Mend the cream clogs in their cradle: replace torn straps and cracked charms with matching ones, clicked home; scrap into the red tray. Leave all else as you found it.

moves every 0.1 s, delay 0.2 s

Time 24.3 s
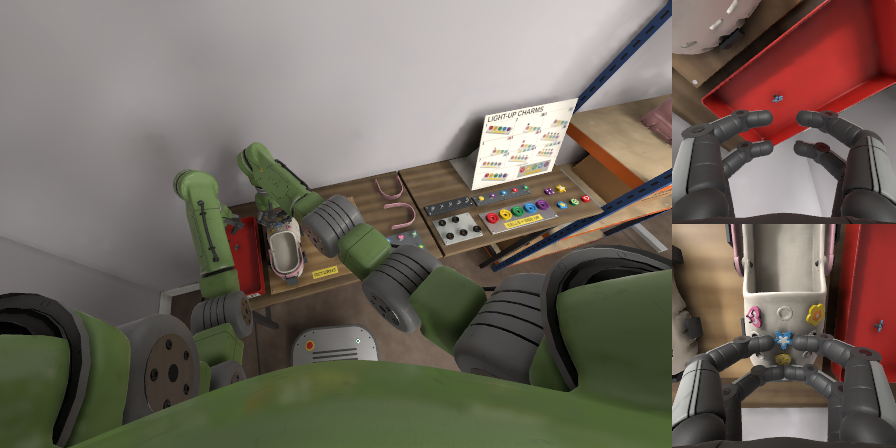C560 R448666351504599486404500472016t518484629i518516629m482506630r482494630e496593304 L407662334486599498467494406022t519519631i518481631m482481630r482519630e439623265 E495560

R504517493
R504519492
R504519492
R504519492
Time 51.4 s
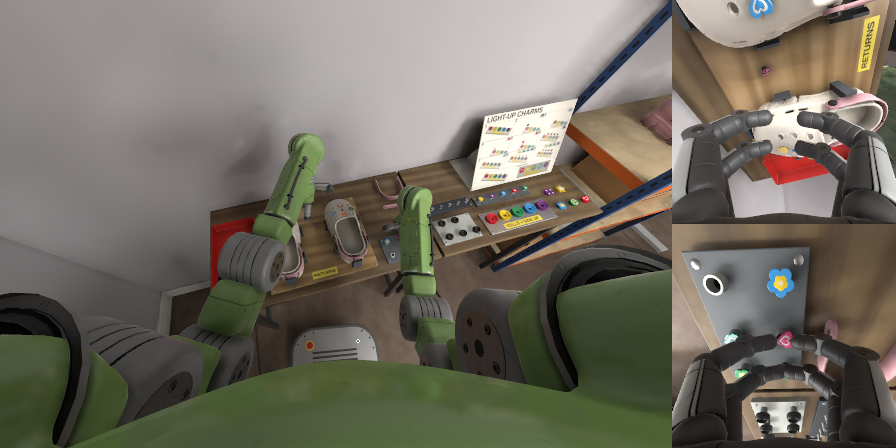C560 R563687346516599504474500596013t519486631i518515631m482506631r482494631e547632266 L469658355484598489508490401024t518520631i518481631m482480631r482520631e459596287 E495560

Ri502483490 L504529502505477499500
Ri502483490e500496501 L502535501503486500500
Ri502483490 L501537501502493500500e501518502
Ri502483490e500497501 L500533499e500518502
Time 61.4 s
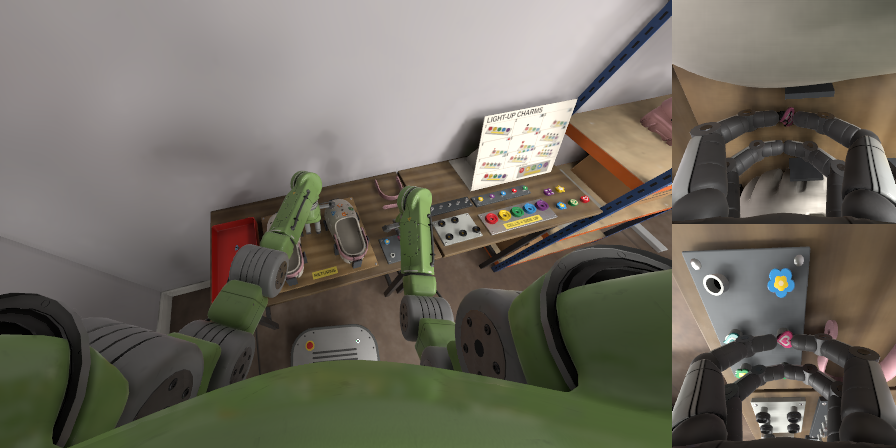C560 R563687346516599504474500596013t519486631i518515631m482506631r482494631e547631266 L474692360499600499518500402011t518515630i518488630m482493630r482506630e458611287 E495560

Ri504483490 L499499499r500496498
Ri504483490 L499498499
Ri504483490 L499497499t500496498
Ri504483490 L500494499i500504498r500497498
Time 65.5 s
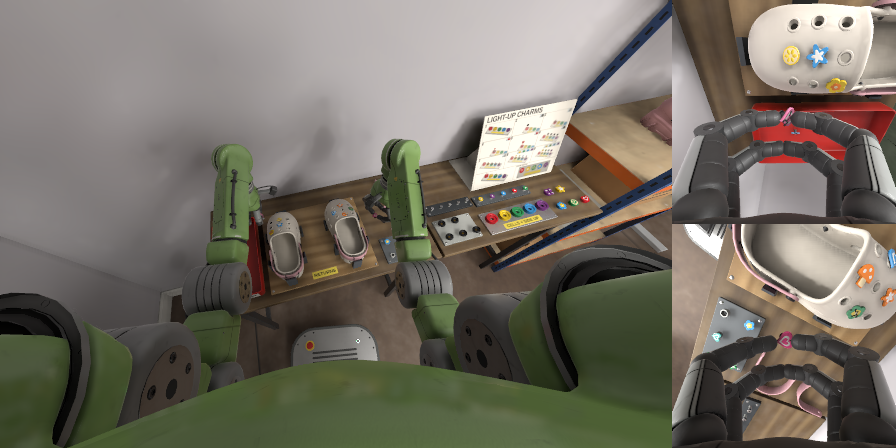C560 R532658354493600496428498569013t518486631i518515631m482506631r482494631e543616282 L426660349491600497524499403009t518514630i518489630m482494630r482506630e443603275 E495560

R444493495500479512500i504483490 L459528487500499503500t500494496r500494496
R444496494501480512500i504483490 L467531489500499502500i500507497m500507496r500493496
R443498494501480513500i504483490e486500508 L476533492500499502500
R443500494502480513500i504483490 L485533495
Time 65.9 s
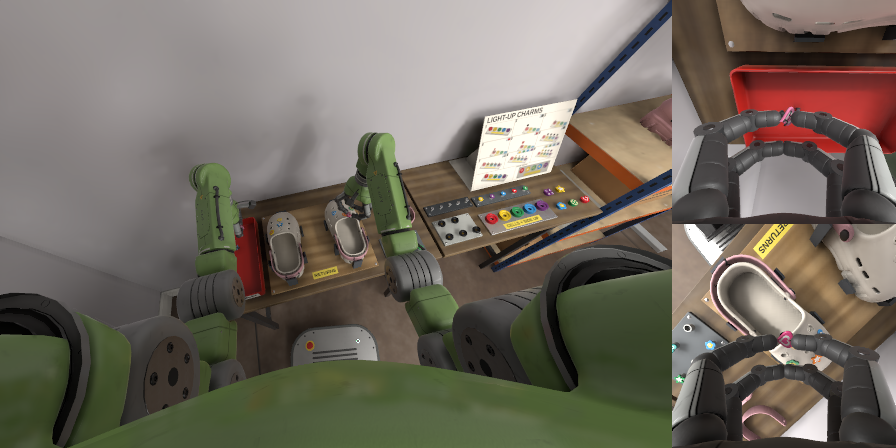C560 R508654352480597491411486544012t519486631i518515631m482506631r482494631e538614285 L408671344488599496526499403009t519514631i518489630m482494630r482506630e438609272 E495560

R443501495503480513500i504483490 L492532497
R444502496504481513500i504483490 L496525498
R445504497505481513500i504483490 L498517498t500496497i500505498m500505497r500495497
R449507497505483513500i504483490 L499508499t500499499i500502499m500502499r500498499
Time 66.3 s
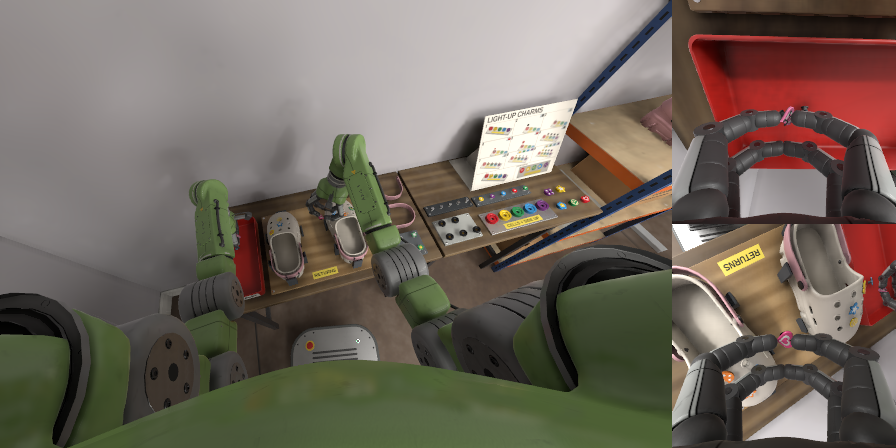C560 R483654350467593485406469517012t519486631i518515631m482506631r482494631e532614289 L402685342487599496527499404009t519514631i518489630m482494630r482506630e436614272 E495560

R455510497505486512500i504483490 L500501499t500501500i500499500m500499500r500501500
R468512497504491509500i504483490 L501492499t500501500
R479513497503495505500i504483490 L501485499t500502500i500498500m500498500r500502500
R489511497502497503500i504483490 L503474498t500503500i500497500m500497500r500503500
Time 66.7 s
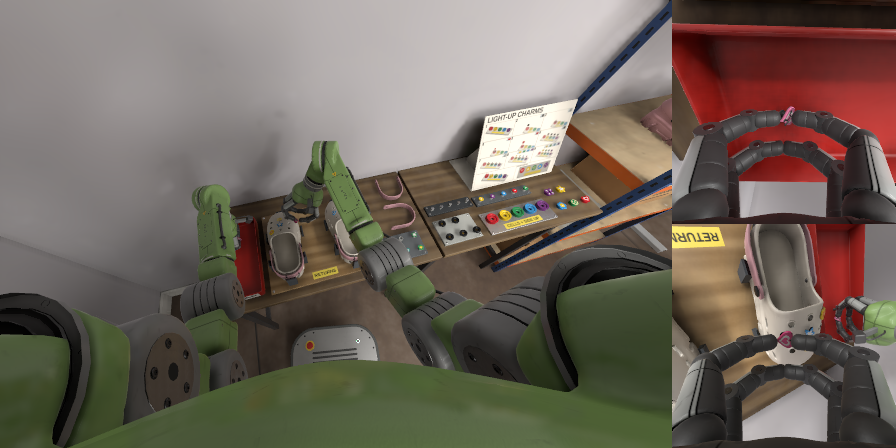C560 R463657349456588482411454493012t519486631i518515631m482506631r482494631e525615292 L401688342487599496526500404010t519515631i518489630m482493630r482507630e436616272 E495560

R496508497i504483490 L505462498t500506500i500493500m500491500r500509500
R500505498i504483490 L507455497t500504500m500490500r500511500
Ri504483490 L509456496t500501500
Ri504483490 L509465496m500495501
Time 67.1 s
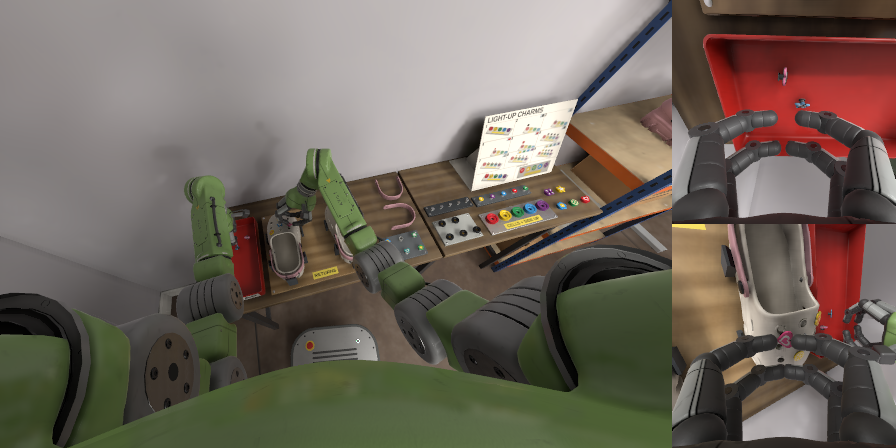C560 R458662348454587481413451488012t519486631i518515631m482506631r482494631e523622293 L402673341486599497526500404021t519520631i518483630m482486630r482514630e437611270 E495560

Ri504483490 L507477497r500502501
Rt500512492i504483490 L504488498
Ri504483490
Ri504483490
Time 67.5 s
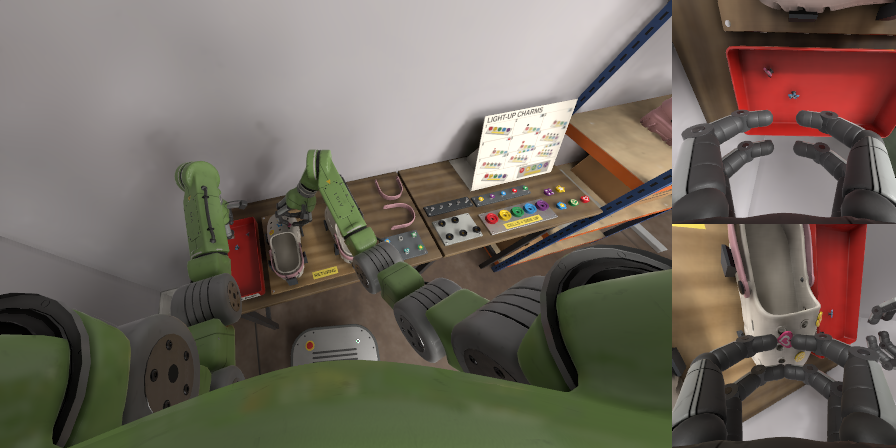C560 R458662348454587482413451488012t519486631i518515631m482506631r482494631e523622293 L405663341486599497526500404022t519519631i518481630m482481631r482519630e438608270 E495560

Ri504483490
Ri504483490
Ri504483490
Ri504483490
Ri504483490
Ri504483490
Ri504483490
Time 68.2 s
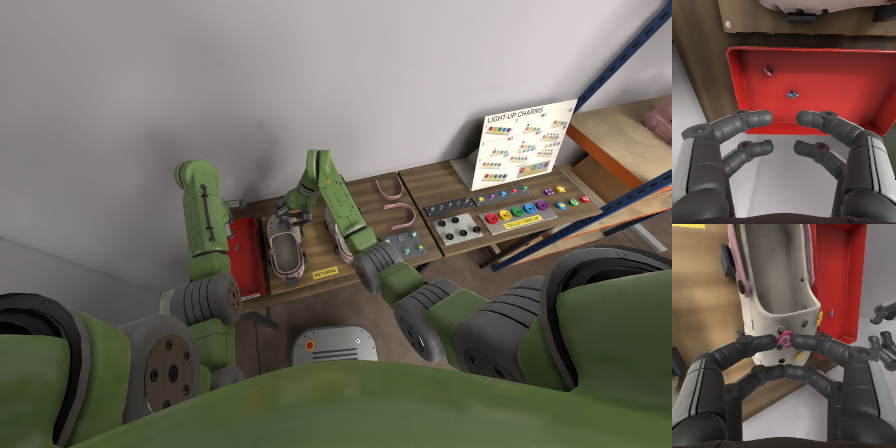C560 R458662348454587482413451488012t519486631i518515631m482506631r482494631e523622293 L405663340487599496526500404022t519519631i518481630m482481631r482519631e438607270 E495560

Ri504483490
Ri504483491
Ri504483491
Ri504483491
Ri504483490
R502499499i504483490 L502499499
Ri504482489
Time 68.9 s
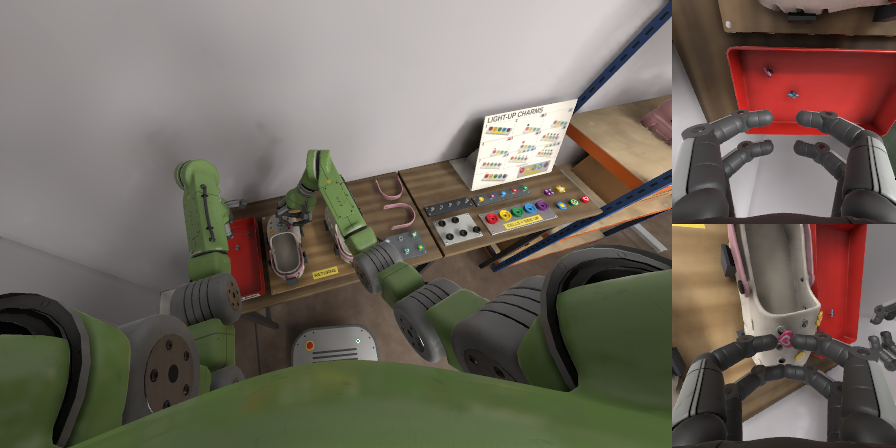C560 R458662348454587482413451488012t519487631i518515631m482506631r482494631e523622293 L405663340487599496526500404022t519519631i518481630m482481631r482519631e438607270 E495560

Ri504482489
Ri504482489
Ri504482489
R502500499i504482489 L502499500
R505499500500501500500i504482489 L505499501500501500500 B500501502
R510499501i504482489 L509499503 B500503506
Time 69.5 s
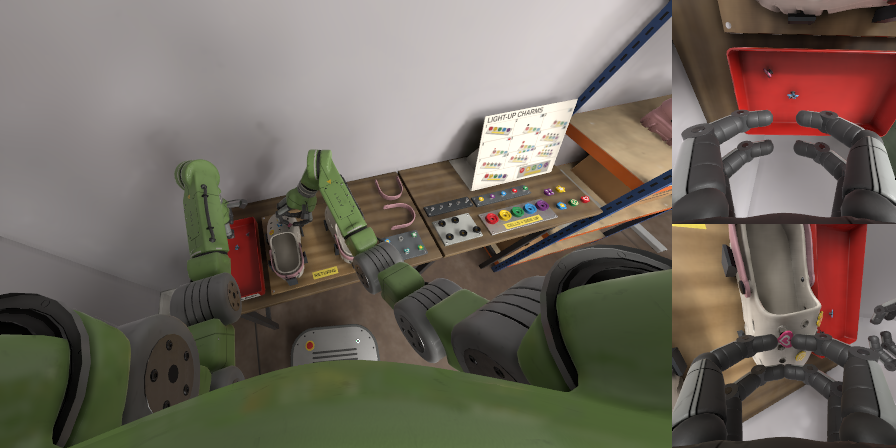C560 R458662348454587482413451488012t519487631i518515631m482506631r482494631e523622293 L405663340487599496526500404022t519519631i518481630m482481631r482519631e438607270 E495560

R514499502500502500500i504482489 L513499506500502500500 B499505510
R517500503500503500500i504482489 L517499509501503500500 B499506513
R520499504500503500500i504482489 L520499510501503500500 B499507516
R524499505500503500500i504482489 L524499511500503500500 B499508519
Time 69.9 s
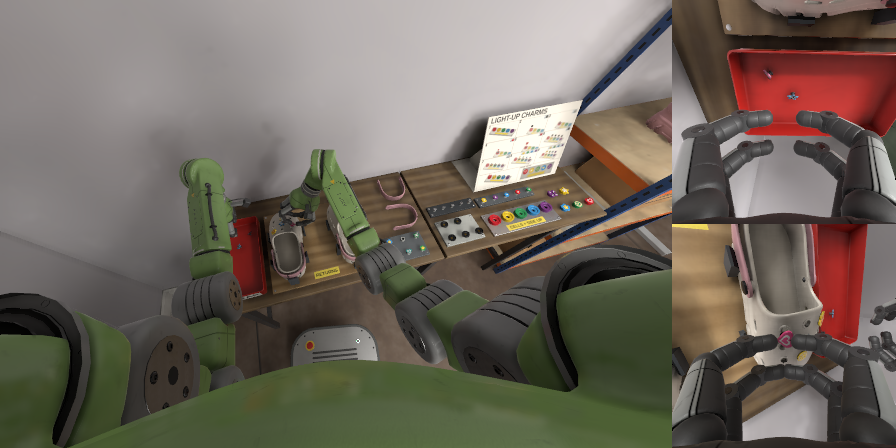C560 R462662349453587483413451490012t519487631i518515631m482506631r482494631e525623292 L409663342486599496524500403022t519519631i518481630m482481631r482519631e438606270 E495560

R528500506500504500500i504482489 L527500513500504500500 B498509521
R530500505500505500500i504482489 L529500513500505500500 B498510522
R530499504500505500500i504482489 L530499512500505500500 B498511522
R530498504500504500500i504482489 L530498512500504500500 B499511523
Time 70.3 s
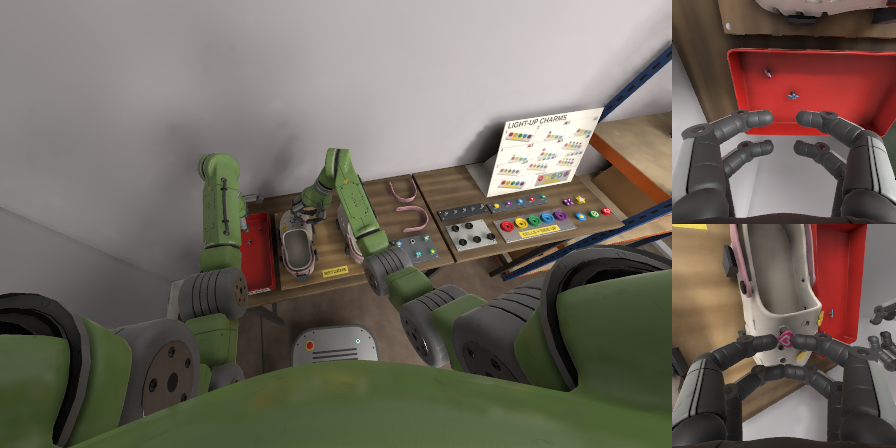C560 R471662351452587485413451494012t519487631i518515631m482506631r482494631e529624291 L418663347486599497520500402022t519519631i518481630m482481631r482519631e441606273 E495560

R529500504500504500500i504482489 L529499512500504499500 B499510522
R528500503500504499500i504482489 L527499511501504499500 B499509521
R526500503500503499500i504482489 L525500509501504500500 B498508519
R522499501500503500500i504482489 L523499507500503500500 B499507517
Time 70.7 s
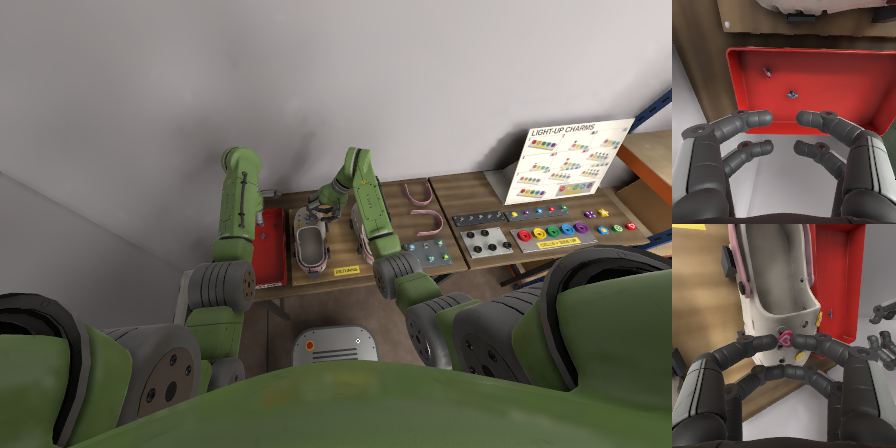C560 R485662354451586488413451501012t519487631i518515631m482506631r482494631e535627289 L432663354486599498513499401022t519519631i518481630m482481631r482519631e445604278 E495560

R518499500i504482489 L519499505500503500500 B499506514
R514499500500502500500i504482489 L514499504 B499505510
R509500500i504482489 L509499503 B499503507
R505500500i504482489
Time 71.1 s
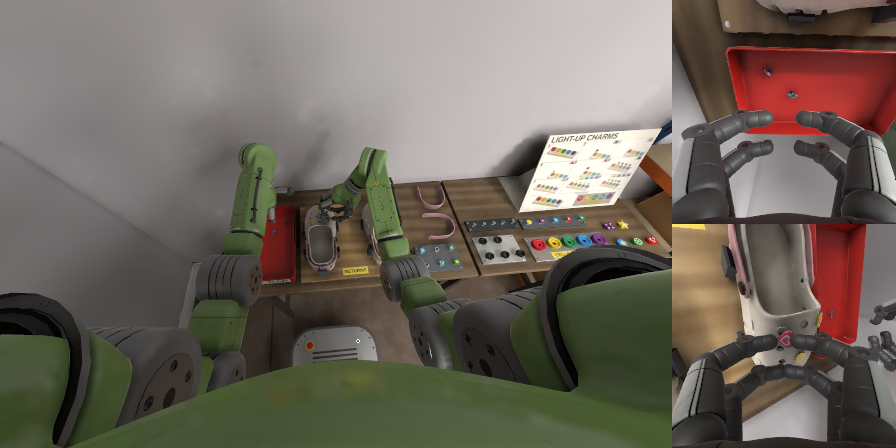C560 R492662355451587490413451504012t519487631i518515631m482506631r482494631e538627288 L439663357486599499509500400022t519519631i518481630m482481631r482519631e448604280 E495560

Ri504482489
Ri504482489
Ri504482489
Ri504482489
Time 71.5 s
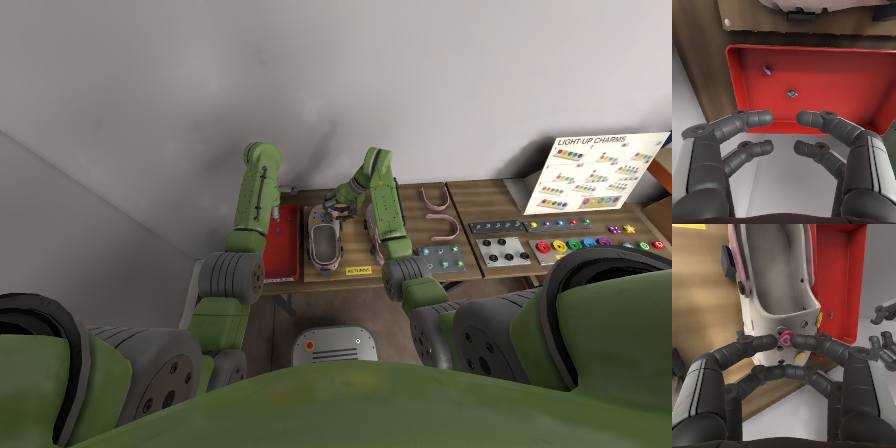C560 R495662355451587491413451505012t519487631i518515631m482506631r482494631e539627287 L441662358486599499508500400022t519519631i518481630m482481631r482519631e449603281 E495560

Ri504482489
Ri504482489
Ri504482489
Ri504482489
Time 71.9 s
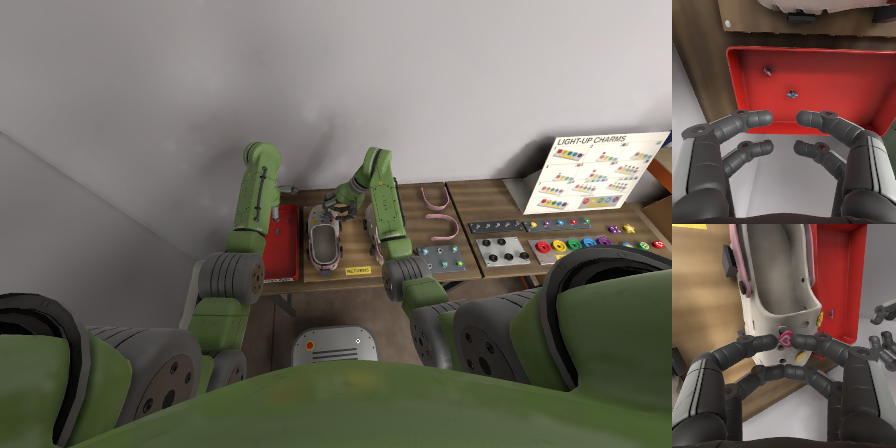C560 R495662355451587491413451505012t519487631i518515631m482506631r482494631e539627287 L441662357486599499508500400022t519519631i518481630m482481631r482519631e448603281 E495560

Ri504482489
Ri504482489
R500500499i504482489
R499502498i504482489
R499504498501499500500i504482489
R498505497i504482489
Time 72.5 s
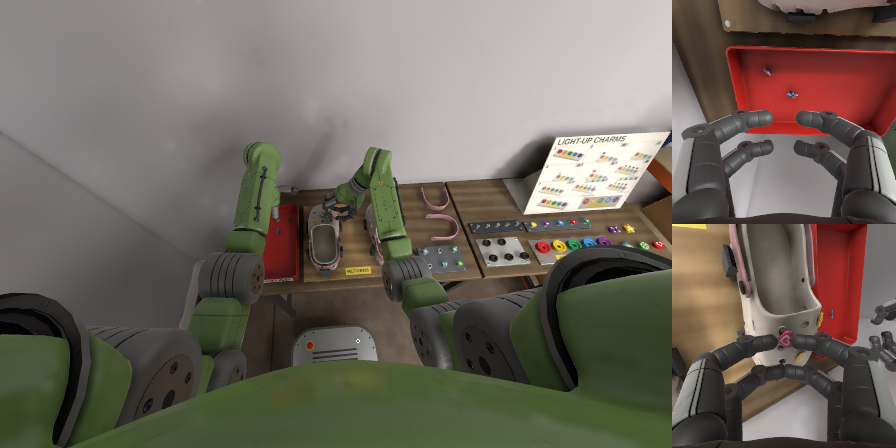C560 R495662355451587491413451505012t519487631i518515631m482506631r482494631e539627287 L441662357486599499508500400022t519519631i518481630m482481631r482519631e448603281 E495560

R497506497i504482489
R497506497i504482489
R497505498i504482489
R498504498i504482489
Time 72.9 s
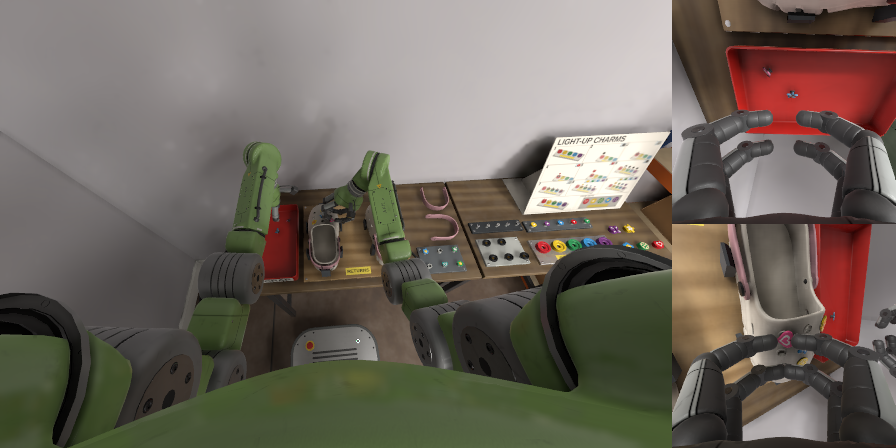C560 R494665354451587491413451504012t519487631i518515631m482506631r482494631e539628286 L441662357486599499508500400022t519519631i518481630m482481631r482519631e448603281 E495560

R498504497i504483490
Rt499511493i504483490
Ri504483490
Rt500511493i504483490
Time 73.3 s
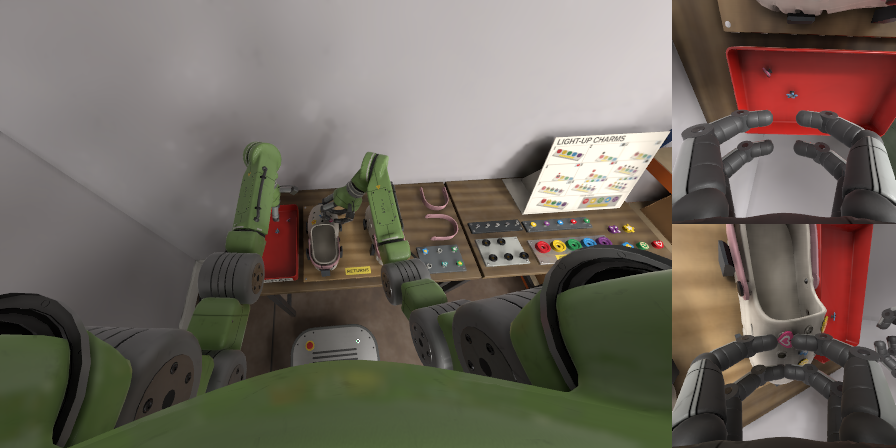C560 R493665354451587491413451504013t518487631i518515631m482506631r482494631e538628286 L441662358486599499508500400022t519519631i518481630m482481631r482519631e448603281 E495560

R498503498500500500500i504482490
R498504498t501515491i504477486m500479484r500521484
Rt500517488i504473482m500476480r500524480
R497505497t500518488i504473482r500525480
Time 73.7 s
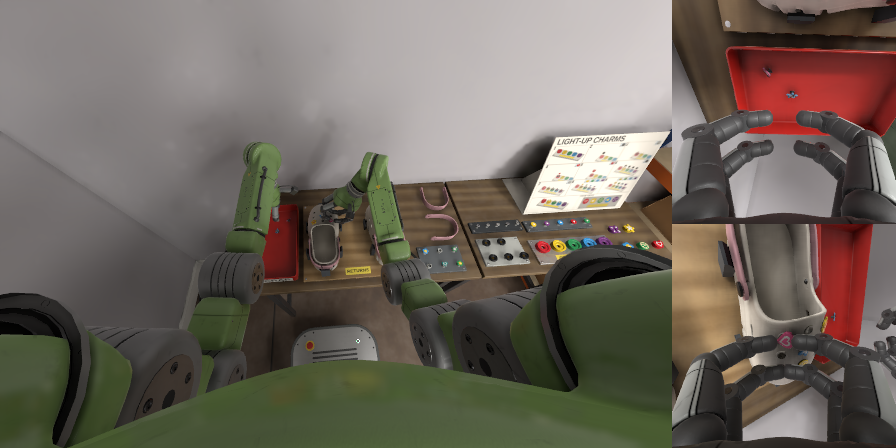C560 R493665354451586491413451503013t518486631i518515630m482506631r482494631e538628286 L441662358486599499508500400022t519519631i518481630m482481631r482519631e448603281 E495560

R496507496i504473482m500476481
R496508496i504473482r500524481
R495510496i504473483
R493512495
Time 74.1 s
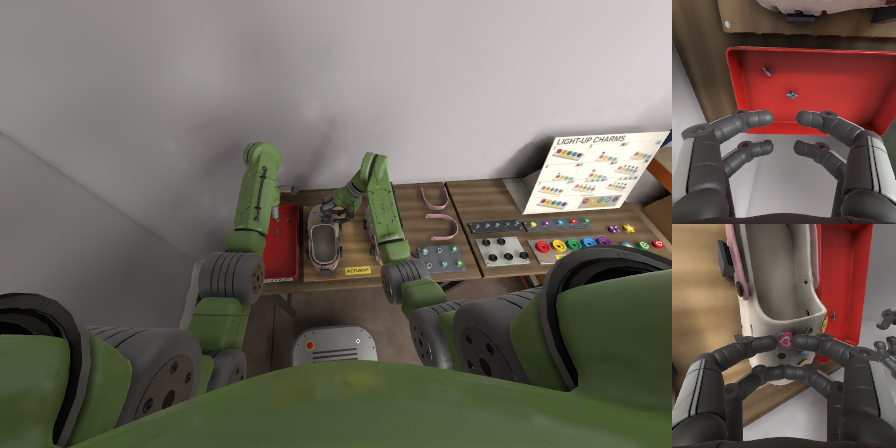C560 R493666355450586491413451503013t518487630i518516630m482505630r482495630e538628286 L441662358486599499508500400022t519519631i518481630m482481631r482519631e448603281 E495560

R493513494
R493513495
hold
hold
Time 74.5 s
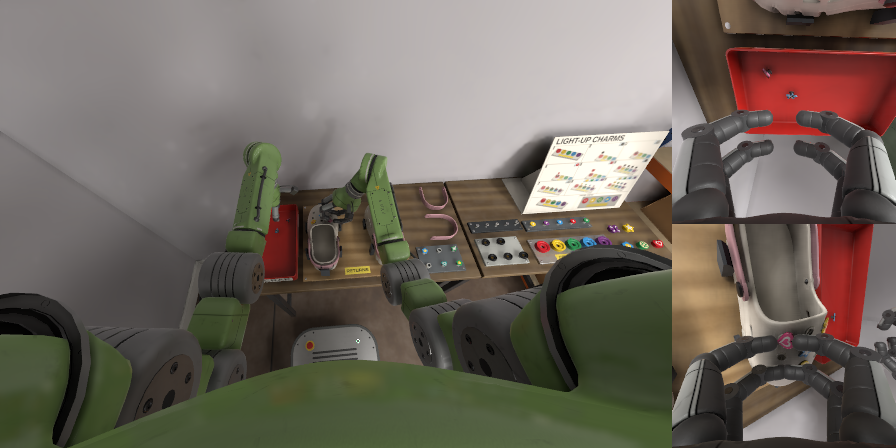C560 R492666355450586491413450503013t518487629i518516629m482505630r482495630e537628287 L441662358485599499508500400022t519519631i518481630m482481631r482519631e447603282 E495560

R494511495t500514492i500477488m500480485r500520485
R495509496t500506497i500490496m500491495r500509495
R497506497t500499500i500499500m500499500r500501500
R499502498i500501501m500501500r500499500
R501499499501500500500t500498501i500502502m500501500r500499500
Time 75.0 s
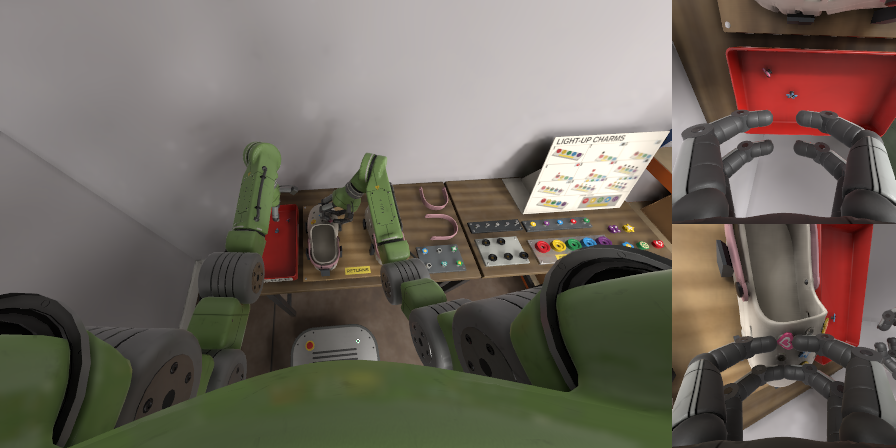C560 R492666354450586490413450503014t518486628i518516628m482505630r482494631e538628287 L441662358486599499508500400022t519519631i518481630m482481631r482519631e448603282 E495560

R502496499t500497500i500503501m500502499r500498499
R503494499t500494501i500506501m500505499r500495499
R505492499501500498500t500490501i500510501m500515500r500485500
R507486497500499495500t500494501i500508501m500515500
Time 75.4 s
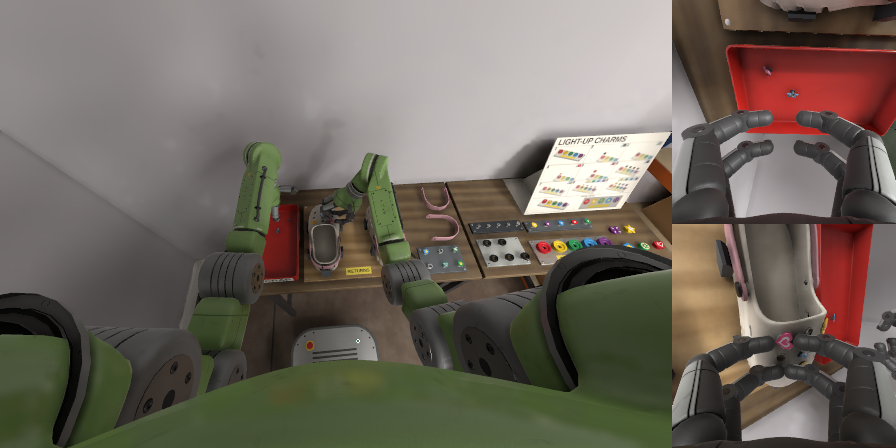C560 R493665354450586491413450503020t518483629i518519629m482508630r482492630e539628286 L441662357486599499508500400022t519519631i518481630m482481631r482519631e449603281 E495560

R507479493500498492500i500504500r500489500
R500478481500497489500t500501501i500499500
R489482468500496486500i500497500
R475490459500496485500
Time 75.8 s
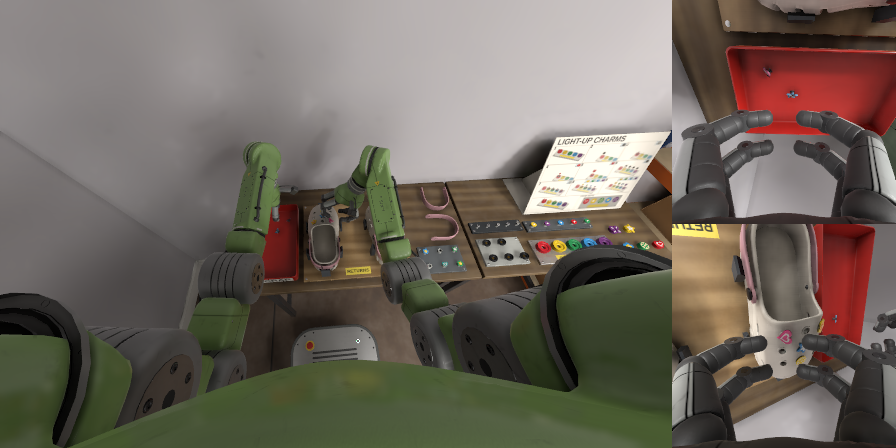C560 R496659352458590490409458501033t518476630i518526630m482522630r482479631e538627286 L441662357486599499508500400022t519519631i518481630m482481631r482519631e448603281 E495560

R466500456499495484500
R465513457499495483500
R468523462499495484500
R476531472499496486500
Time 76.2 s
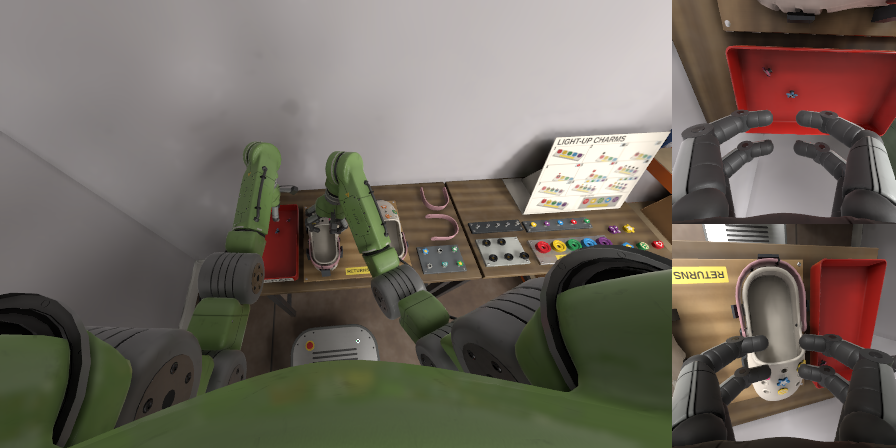C560 R484658334482598488402482495029t518477631i518523630m482523630r482477630e530624278 L441662358486599499508500400022t519519631i518481630m482481631r482519631e449603281 E495560

R485533482499497488500
R493529490499498492500
R498522495t500503500i500498500m500498500r500503500
R500513498500499500500t500505500i500496500m500495500r500505500
